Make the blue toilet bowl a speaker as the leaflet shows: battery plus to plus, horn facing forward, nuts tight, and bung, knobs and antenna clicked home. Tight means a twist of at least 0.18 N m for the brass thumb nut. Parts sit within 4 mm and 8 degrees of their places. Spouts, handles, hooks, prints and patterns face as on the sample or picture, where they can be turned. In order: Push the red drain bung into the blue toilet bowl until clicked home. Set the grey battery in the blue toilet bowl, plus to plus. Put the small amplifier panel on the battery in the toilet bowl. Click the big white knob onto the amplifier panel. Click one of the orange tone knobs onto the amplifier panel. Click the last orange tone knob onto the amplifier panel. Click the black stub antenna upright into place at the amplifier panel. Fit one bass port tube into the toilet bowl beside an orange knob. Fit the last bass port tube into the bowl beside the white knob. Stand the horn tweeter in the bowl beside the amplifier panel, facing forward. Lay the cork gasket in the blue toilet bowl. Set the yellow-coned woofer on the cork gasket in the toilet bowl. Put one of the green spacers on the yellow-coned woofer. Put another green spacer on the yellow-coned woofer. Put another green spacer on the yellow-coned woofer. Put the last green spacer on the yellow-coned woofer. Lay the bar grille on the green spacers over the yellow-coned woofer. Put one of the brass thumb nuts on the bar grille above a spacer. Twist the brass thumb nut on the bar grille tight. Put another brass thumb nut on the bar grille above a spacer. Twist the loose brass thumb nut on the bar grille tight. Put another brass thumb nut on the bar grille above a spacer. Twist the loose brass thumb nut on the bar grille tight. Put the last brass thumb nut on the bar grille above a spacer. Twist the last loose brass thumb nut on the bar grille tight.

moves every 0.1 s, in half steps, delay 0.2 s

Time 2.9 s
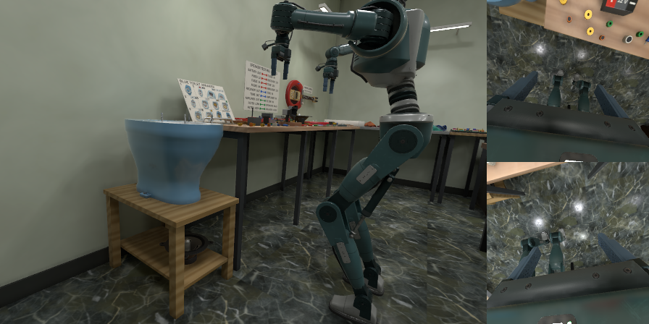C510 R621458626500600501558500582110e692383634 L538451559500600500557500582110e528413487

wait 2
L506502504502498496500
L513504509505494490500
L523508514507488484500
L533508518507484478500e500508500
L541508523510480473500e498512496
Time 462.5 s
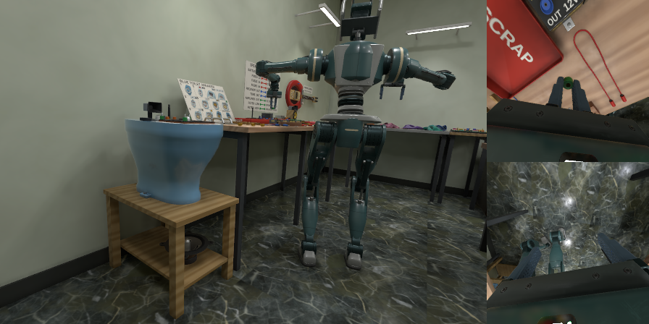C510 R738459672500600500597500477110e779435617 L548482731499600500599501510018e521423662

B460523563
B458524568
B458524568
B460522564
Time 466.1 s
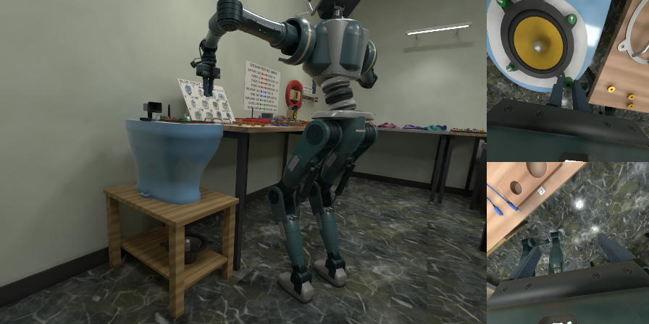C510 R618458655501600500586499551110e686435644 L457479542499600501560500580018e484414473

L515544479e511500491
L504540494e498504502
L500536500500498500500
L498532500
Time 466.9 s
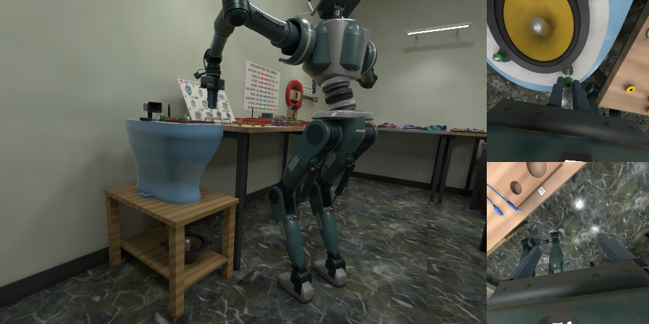C510 R618458655501600500586499551110e686435644 L461492537499600501559500581018e487414470

hold
hold
hold
L500500502
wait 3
L500514500
L500526498
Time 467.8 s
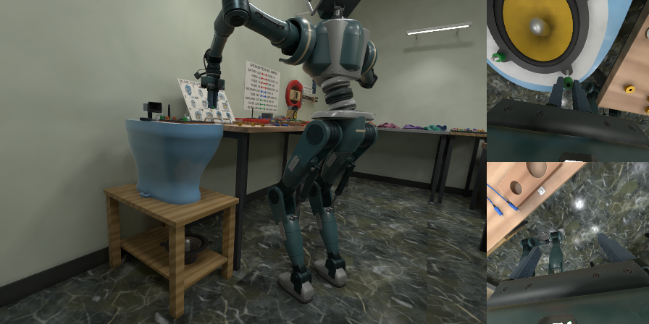C510 R618458655501600500586499551110e686435644 L461492537499600501559500581018e487414471

L500532498498500500500
L500530500
L502526500
L500524500
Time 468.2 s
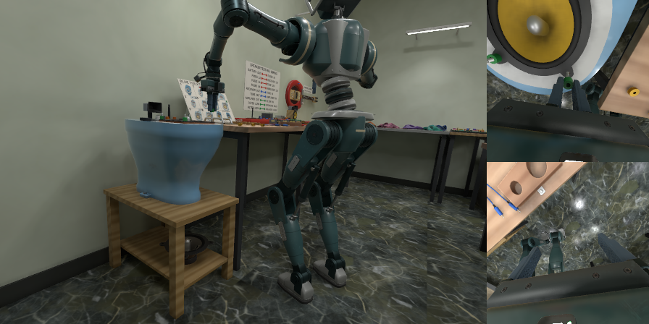C510 R618458655501600500586499551110e686435644 L461497537500600500559500581018e485414473

L500528500
L500530500
L500524500
L500518500
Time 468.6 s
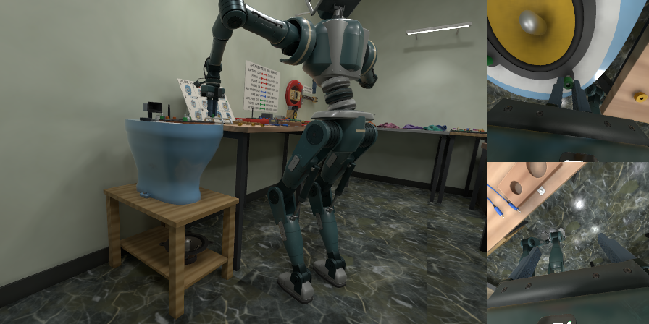C510 R618458655501600500586499551110e686435644 L461503537500600500559500581018e483415474

L500510500
hold
hold
L500502500500500498512
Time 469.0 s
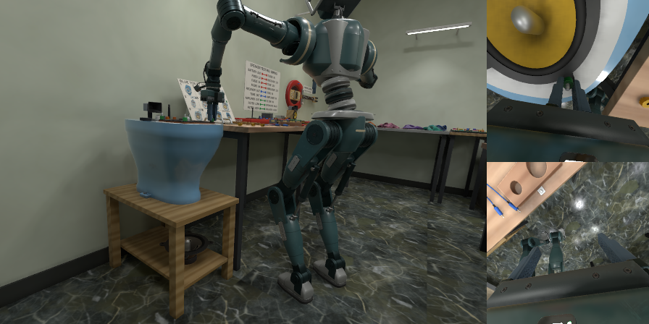C510 R618458655500600500586499551110e686435644 L461506537499600500559500581018e483415475

hold
hold
hold
hold
hold
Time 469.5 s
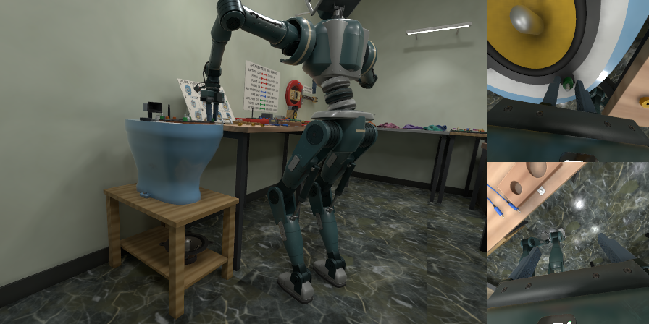C510 R618458655501600500586499551110e686435644 L461506537500600500559500581030e482415475

L500482500
L500462502
L500436504500502502500
L499420512500502500540
L498420538500504500540
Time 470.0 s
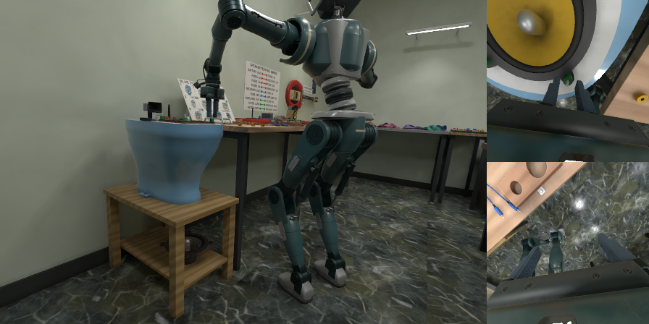C510 R618458655501600500586499551110e686435644 L461498537500600500559500580030e484414473

L498432566500504500540
L498452588500504500540
L498470598500506500538
L497482604500506500500
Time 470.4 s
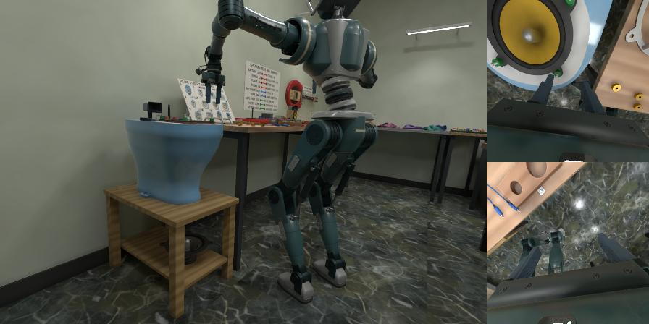C510 R618458655501600500586499551110e686435644 L461484550500600500562500579062e480417479

L497490606500504500500
L499498606500504500500
L499500604500504500500e468522598
L497500606500506500500e475516599
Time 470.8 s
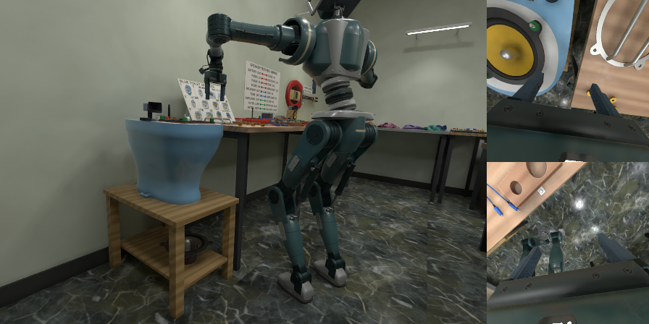C510 R618458655501600500586499551110e686435644 L460481572500600500564500576091e469424499

L497502604e483514601
L499506604500504500500e489512602
L497506604502506500500
L497508602
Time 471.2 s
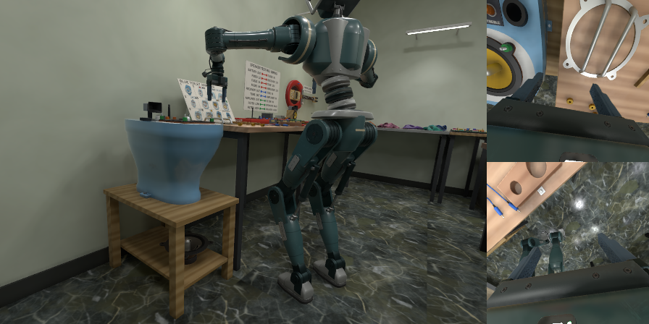C510 R618459655501600500586499551110e686435644 L460482598501600499567500574091e466427521

L498516594500504502500
L499528570500504502500
L499536546
L499540520502502500500
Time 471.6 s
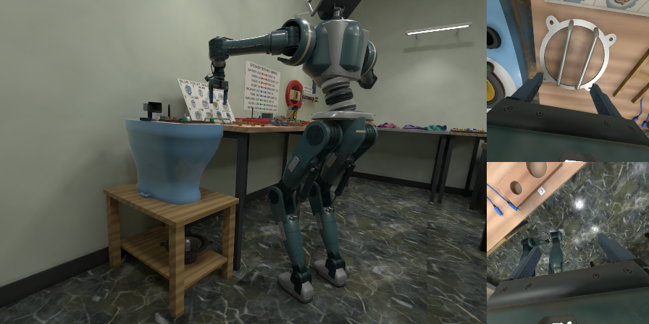C510 R618458655501600500586499551110e685436644 L459485615500600499569501572091e468430541

L500538506
L500534500
L500530498
L500518498
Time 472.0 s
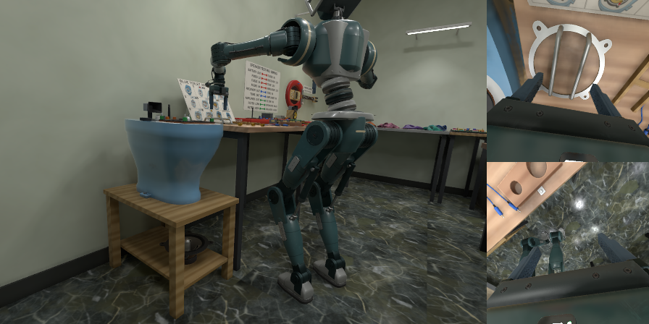C510 R618458655501600500586499551110e685436644 L459493618500600500570500571091e469433544

L500508500
hold
L500500500
hold
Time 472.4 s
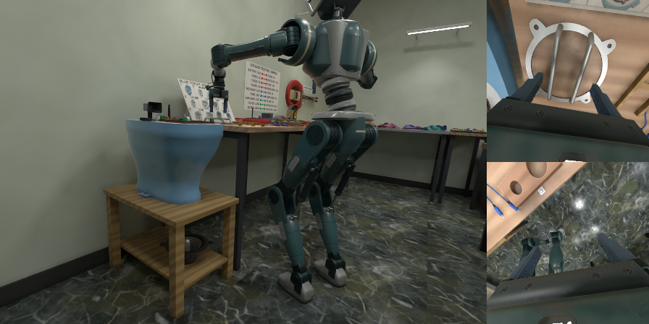C510 R618458655501600500586499551110e685436644 L459496617500600500570500571091e469434544

hold
L498514498500498500500
L498528496500498500494
L498538496
L500540500
L500536500
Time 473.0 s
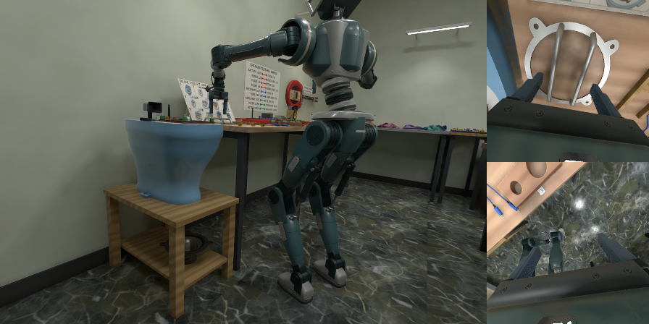C510 R618458655501600500586499551110e685436644 L459499617500600500569500572086e469436544

L500528500
hold
L500504500
hold
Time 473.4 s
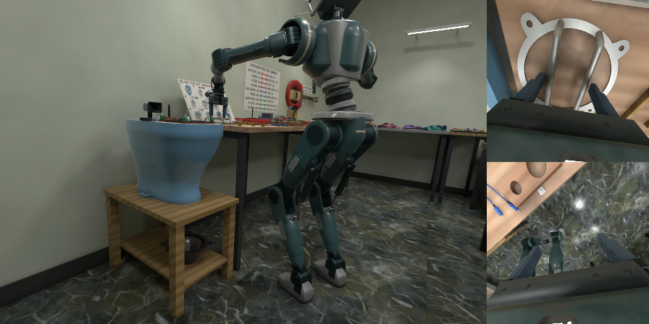C510 R618458655501600500586499551110e685436644 L459507617500600500570500572085e470439544

L500500500500500500473
hold
hold
hold
hold
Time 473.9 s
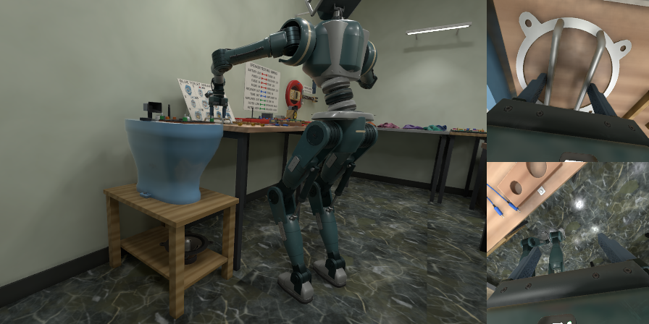C510 R618458655501600500586499551110e685436644 L459507617500600500570500572073e470439544

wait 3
L500482500
L500460500e496480498
L500432502e492464495
L500414500e492464495
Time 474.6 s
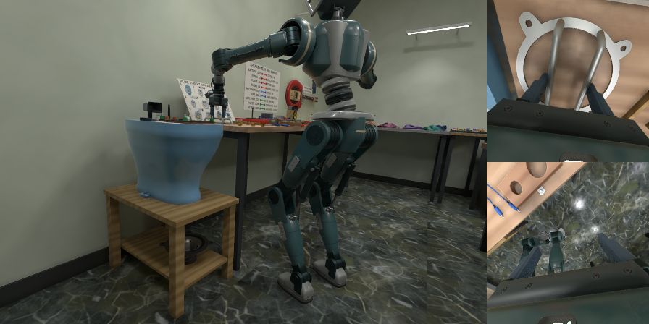C510 R618458655501600500586499551110e686435644 L459505617500600500570500572073e470437544

L500418500500502500500e494472496
L498430498500504500500e494472496
L495446482500514500500
L488452465500524500500
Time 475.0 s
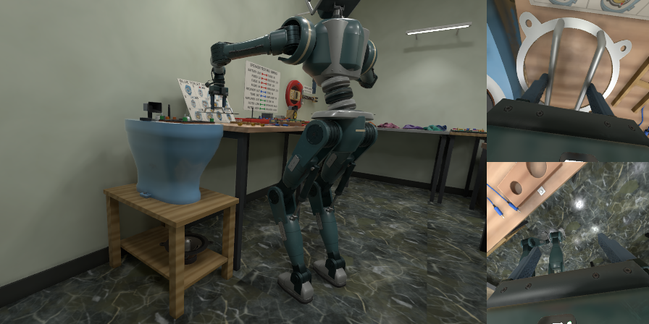C510 R618458655501600500586499551110e686435644 L459488617500600500570500571073e468430543

L483462447500532500500
L480474435500536500500
L479484426500536500500
L479488426498534500500
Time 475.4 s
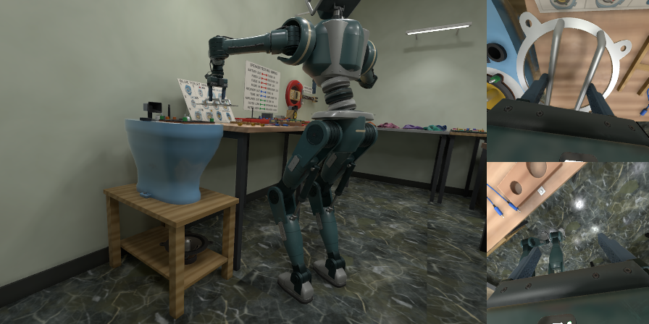C510 R618458655501600500586499551110e686435644 L456479608500600500583500556073e466427532

L477492426498534500500
L477494424500536500500
L475498420500536500500
L475498418500536500500
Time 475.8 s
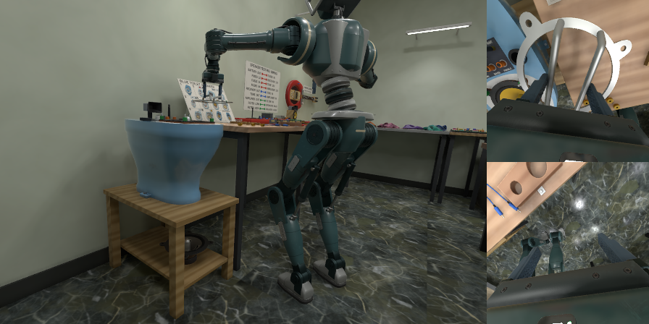C510 R618458655501600500586499551110e686435644 L451477592500600500595500532073e466425517

L475498416500536500500
L476498414500536500500
L475498416498536500500
L473498418498536500500
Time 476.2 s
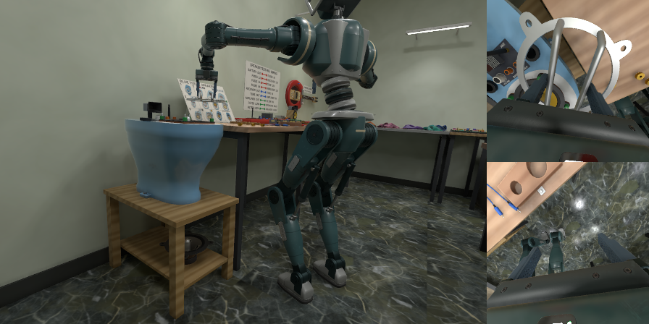C510 R618458655501600500586499551110e686435644 L446477574499600501600501505073e469423500

L475498420500536500500
L477500420500534500500
L477502422498534500500
L477506424498536500500
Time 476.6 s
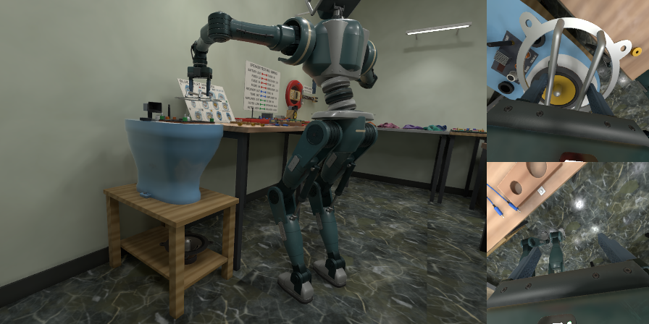C510 R618458655501600500586499551110e686435644 L441477556500600500598501478073e474420488

L477510424500536500500
L479514426500534500500
L484522443500530500500
L490530463500524500500
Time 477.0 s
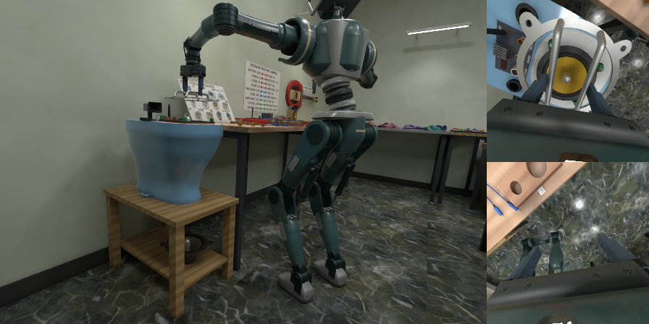C510 R618458655501600500586499551110e686435644 L435480538500600500587500450073e480417478

L495534484
L498534496
L500534500
L500528500500500500500
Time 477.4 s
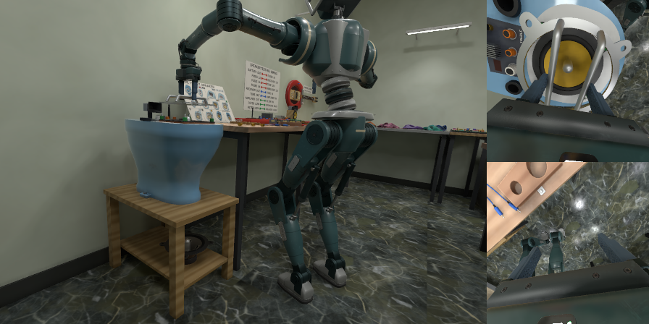C510 R618458655501600500586499551110e686435644 L434486533500600500581501441073e481416477

L500516500
hold
hold
hold
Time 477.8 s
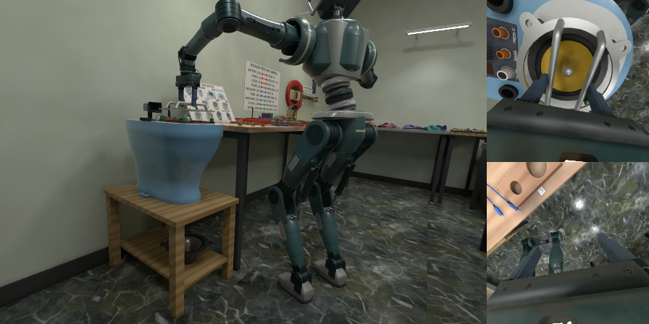C510 R618458655501600500586499551110e686435644 L433491533500600500581500441073e480417478

hold
L500510500500502500500
L500522498502504500500
L500524498
L502520500
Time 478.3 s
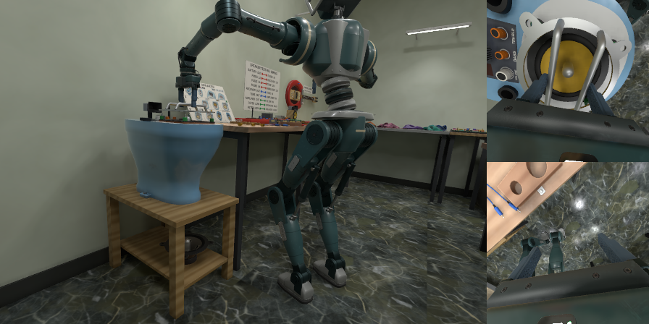C510 R618458655501600500586499551110e686435644 L433494533500600501580501440073e480417478

L502518502
L500516500
L500510500
hold
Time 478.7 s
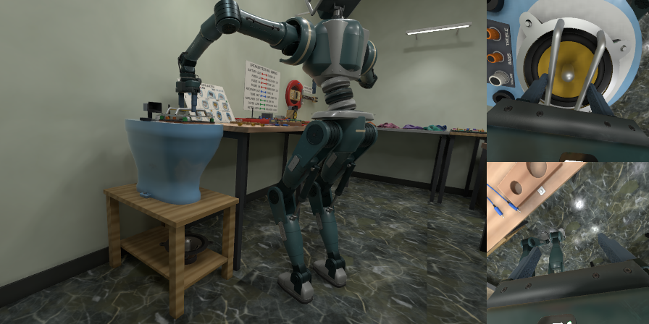C510 R618458655501600500586499551110e686435644 L433498533500600501580501440073e479417479

L500502500
hold
L500504500500500500512
L500502500
hold
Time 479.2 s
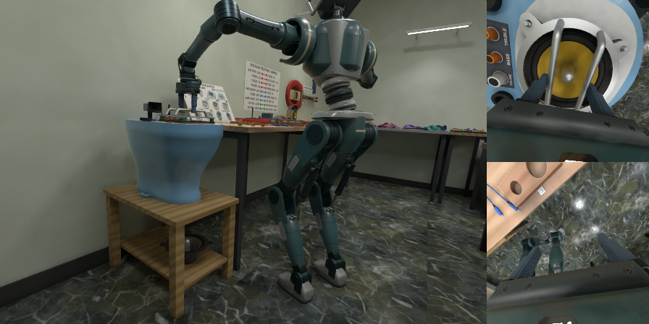C510 R618458655501600500586499551110e686435644 L434498533500600501580501440075e479417480

hold
hold
hold
L500482500
L500464500e507502486
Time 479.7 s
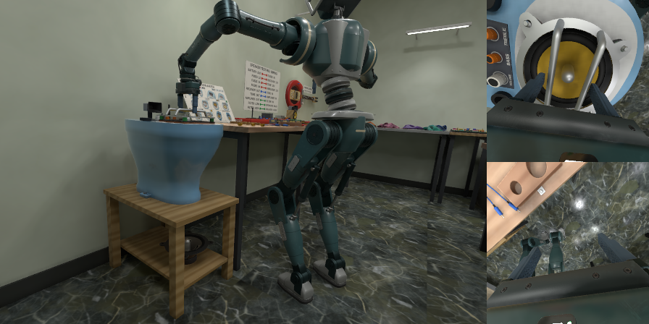C510 R618458655501600500586499551110e686435644 L433499533500600501580501440085e479417480

L506454502500496500500
L513452509500492500460
L536462524500484500460
L561472544500476500461
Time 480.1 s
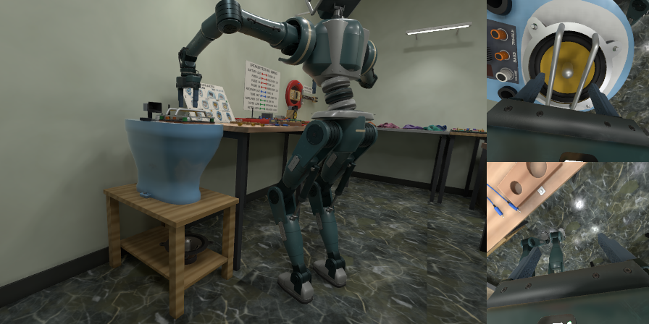C510 R618458655501600500586499551110e686435644 L436489534499600501583501444078e481417477

L577484555498470500500
L582490558500468500500
L586496560500468500500
L588498560500468498500
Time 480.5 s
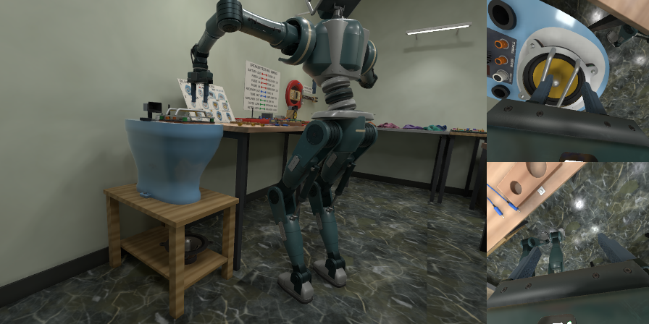C510 R618458655501600500586499551110e686435644 L450485544499600500592501460046e481417477

L588500560500468498500
L586500560500468500500
L586502562500468500500
L586506562500468498500
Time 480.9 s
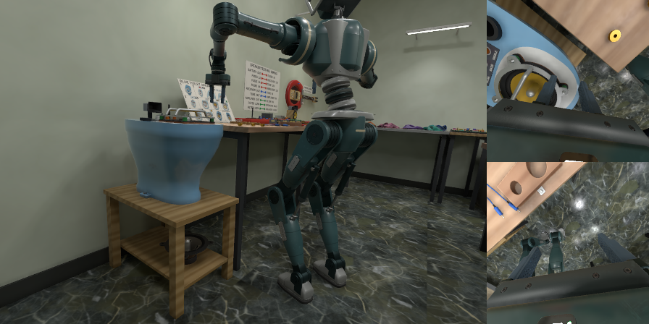C510 R618458655501600500586499551110e686435644 L469485557499600500598501483043e476419484

L584512560500468498500
L581518555500468498500
L562526540500474498500e480520561
L540534527502480500500e487510541
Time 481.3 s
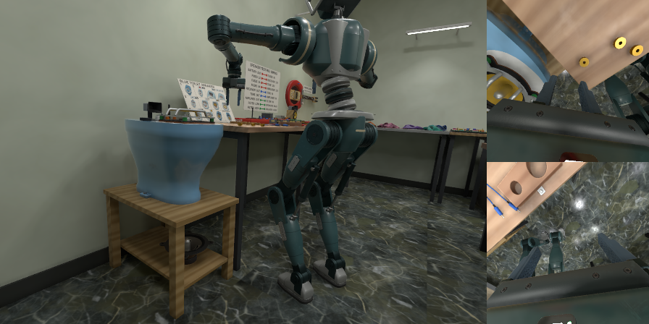C510 R618458655501600500586499551110e686435644 L489488571500600500600500508043e470425498

L517538513502488500500e495510522
L506538504
L500536500
L498530500
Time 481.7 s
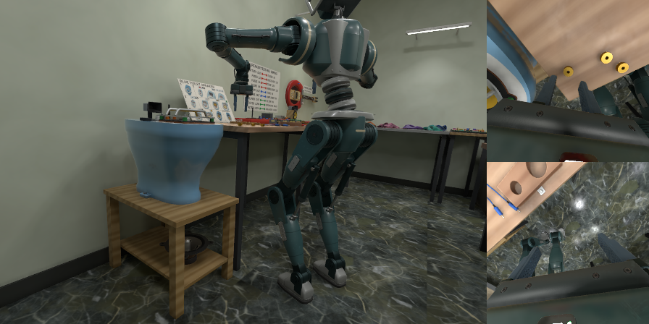C510 R618458655501600500586499551110e686435644 L493495574500600500599500516043e468427505

L500518498
hold
hold
hold
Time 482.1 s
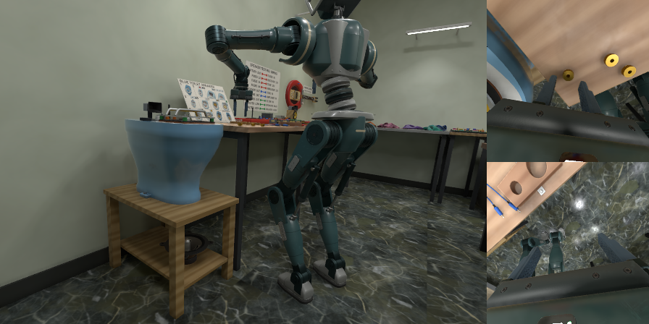C510 R618458655501600500586499551110e686435644 L493500574500600500599500516043e468429505

hold
L500514500
L502530498500500500493
L502540498
L502542500
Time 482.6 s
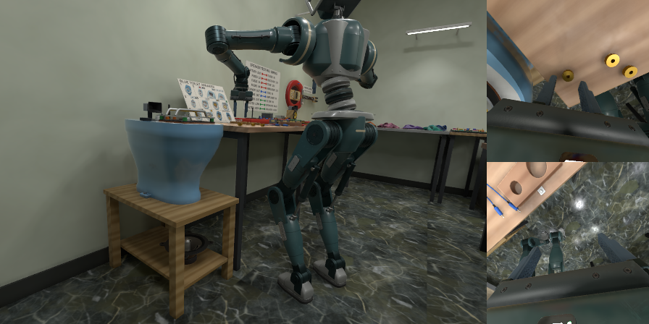C510 R618458655501600500586499551110e686435644 L493503573500600500599500516040e468429505

L500536500
L500526500
L500514500
hold
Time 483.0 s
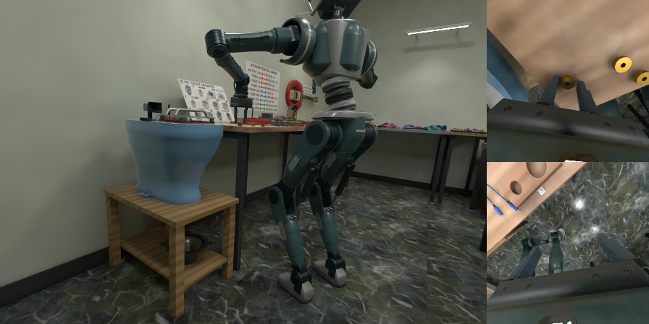C510 R618458655501600500586499551110e686435644 L493510573500600500599500516036e468432507

L500500500
L500500500500500500473
hold
hold
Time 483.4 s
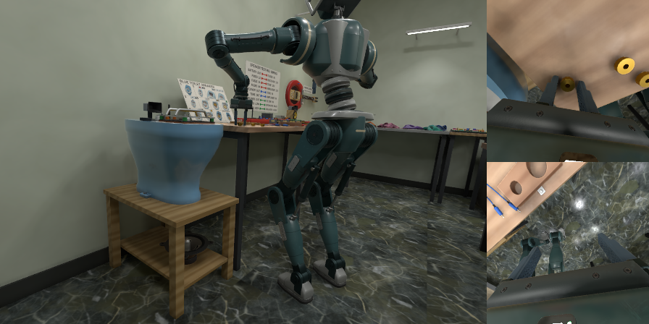C510 R618458655501600500586499551110e686435644 L493511573500600500599500516031e468432507

hold
hold
hold
L500480500
L498456500500496500500
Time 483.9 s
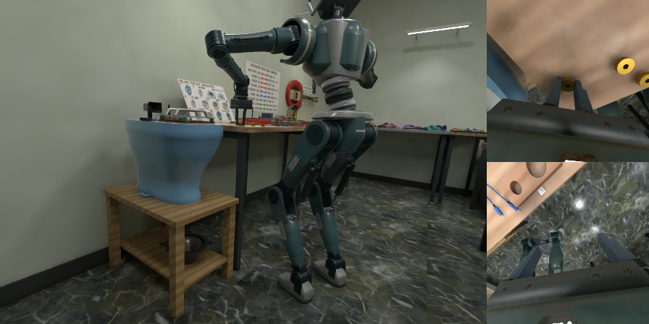C510 R618458655501600500586499551110e686435644 L493511573500600500599500515023e468432507

L494428498500490500500
L486410493500482500500
L469402486500478500500
L451408477498478500500
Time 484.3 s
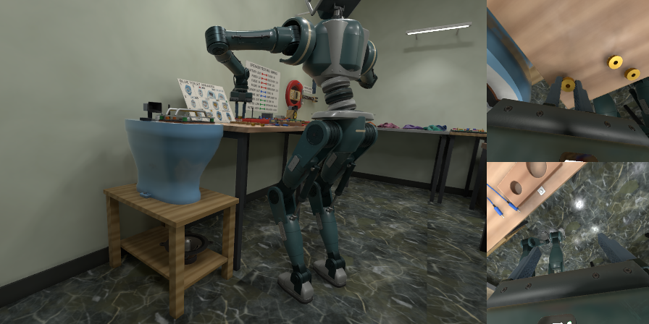C510 R618458655501600500586499551110e686435644 L492497573500600501597500523023e468428503

L432422465498476500500
L419442459500476500500
L409464452500476500500
L403480450500478500500
